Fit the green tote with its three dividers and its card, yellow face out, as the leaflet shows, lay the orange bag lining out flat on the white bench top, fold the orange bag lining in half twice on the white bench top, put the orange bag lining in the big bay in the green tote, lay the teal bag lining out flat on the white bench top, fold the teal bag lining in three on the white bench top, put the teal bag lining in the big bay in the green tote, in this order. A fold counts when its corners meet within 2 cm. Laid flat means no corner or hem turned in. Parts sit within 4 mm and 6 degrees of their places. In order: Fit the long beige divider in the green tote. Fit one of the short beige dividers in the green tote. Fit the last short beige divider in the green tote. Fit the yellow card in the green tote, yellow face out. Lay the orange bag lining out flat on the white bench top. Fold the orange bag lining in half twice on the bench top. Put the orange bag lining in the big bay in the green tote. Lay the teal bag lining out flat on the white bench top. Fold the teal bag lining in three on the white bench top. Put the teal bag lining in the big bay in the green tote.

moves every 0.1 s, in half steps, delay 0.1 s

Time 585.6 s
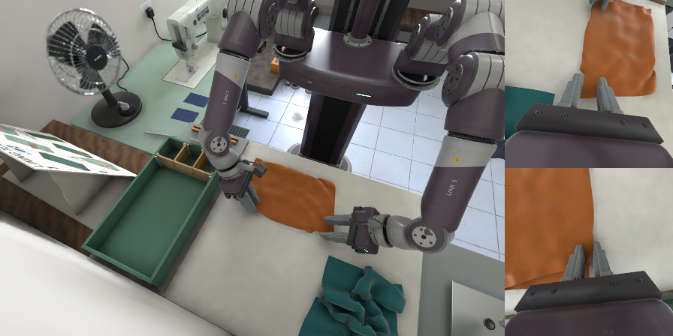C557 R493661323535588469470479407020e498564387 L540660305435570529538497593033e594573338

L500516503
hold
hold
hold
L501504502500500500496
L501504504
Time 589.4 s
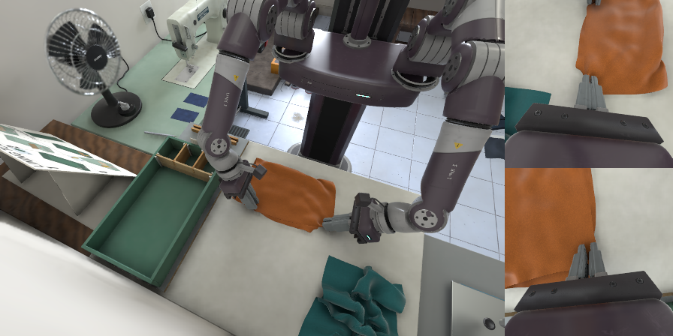C557 R494662324538590479470491405002e496568382 L541661308431569521537509592002e596574343

R502502509 L501504507513500494500
R503500510 L502502509
R504498507 L502500506502500499500
hold
R500498500
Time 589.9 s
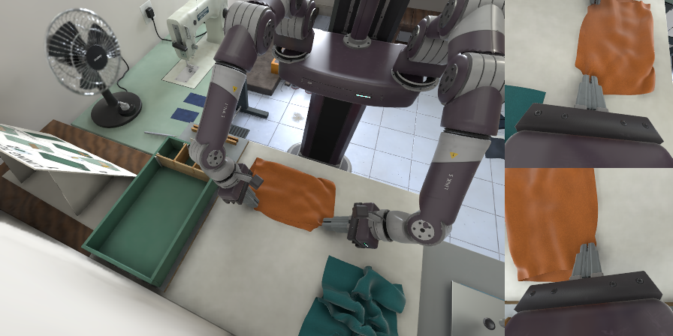C557 R494662325541591489470502405002e496569381 L542661309434569528537498593002e596575342

hold
hold
R503478510498502501500 L502478512497500500500
R505456522 L504454520496502501500
R508432538497506500500 L504430530496504501500
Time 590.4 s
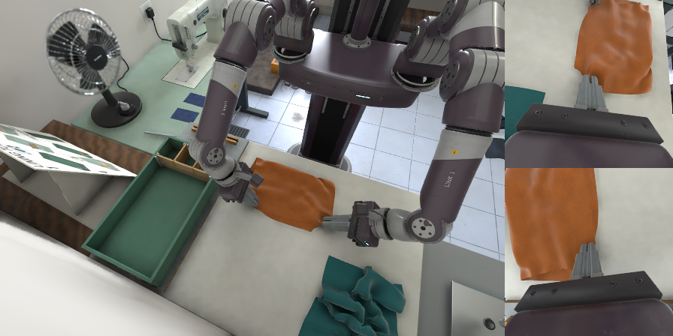C557 R494658327540591488469501405002e497564383 L542657310434570527538500593002e596570345

R511420553500508500500 L505418540500506500500
R512412561500510500500 L505412546500506500500
R512414561500508500500 L506414547500506500500
R514420564502508499500 L508420550502506499500
R518428568503508500500 L511426556503506500500
